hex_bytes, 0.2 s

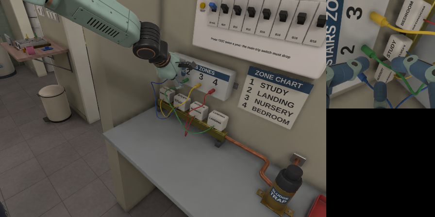R 68 316 669, 43 69 58, -63 69 -36, 32, tips 0 -25 147, 21 12 146, -21 12 146. Camera 584, 2 56 83, 100 -3 0

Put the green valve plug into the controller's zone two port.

8EC7F36228489038F6C4E800800800800800800800800800
